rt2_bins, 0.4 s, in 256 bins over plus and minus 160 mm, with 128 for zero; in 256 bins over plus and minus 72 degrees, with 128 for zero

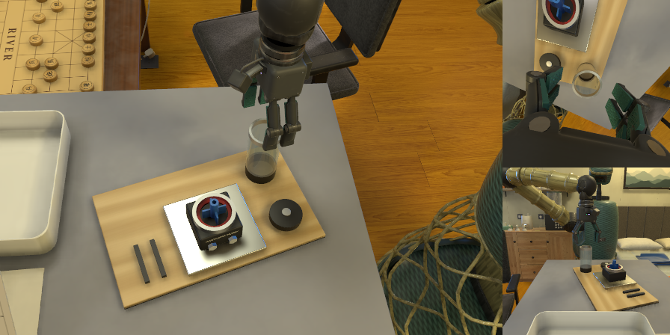R 622 -168 163, 4 1 -100, 15 -99 0, 85. Camera 808 364 813, -17 -55 -81, -98 21 7

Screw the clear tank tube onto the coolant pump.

0 127 126 127 128 129 127 62
